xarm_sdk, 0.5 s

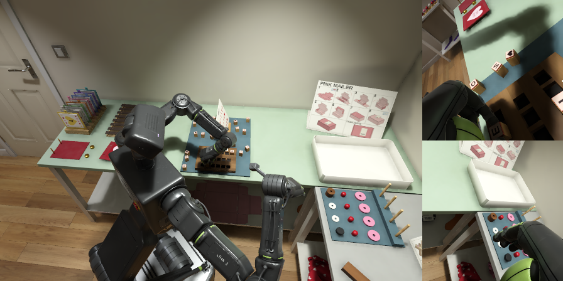R 360 -375 290, 0 0 -100, 100 0 0, 96, tips 15 -12 123, 21 106 124, 4 106 125, -13 107 122, -28 104 102. L 364 88 54, -2 0 -100, 71 -70 -1, 7, tips 15 -32 124, 16 -63 126, 7 -44 63, -10 -43 56, -22 -42 51. Base. Camera -138 -607 1107, 42 55 -72, 78 -62 -2
right.set_servo_cartesian([360.1, -375.2, 290.4, -179.9, -0.1, 90.0])
right.set_gripper_position(850)
right.move_thumb(14.9, -12.0, 123.1)
right.move_index(21.1, 105.6, 124.2)
right.move_middle(3.9, 106.3, 125.3)
right.move_ring(-12.6, 106.7, 121.6)
right.move_little(-28.2, 104.3, 102.2)
left.set_servo_cartesian([364.2, 87.6, 54.3, -179.5, 0.7, 45.2])
left.set_gripper_position(59)
left.move_thumb(15.1, -32.1, 124.4)
left.move_index(15.8, -63.0, 125.7)
left.move_middle(7.0, -44.5, 62.9)
left.move_ring(-10.1, -42.6, 56.0)
left.move_little(-21.9, -41.9, 50.7)
base.move(0.0, 0.0, 0.0)

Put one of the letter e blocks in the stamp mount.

right.set_servo_cartesian([360.0, -375.3, 290.5, -179.9, -0.1, 90.0])
left.set_servo_cartesian([364.1, 87.5, 54.5, -179.5, 0.6, 45.3])
left.set_gripper_position(123)
left.move_thumb(14.9, -25.9, 124.3)
left.move_index(15.4, -67.5, 124.8)
left.move_middle(7.0, -43.5, 67.0)
left.move_ring(-10.1, -42.6, 59.0)
left.move_little(-21.9, -40.9, 53.7)
base.move(0.1, 0.0, 0.0)
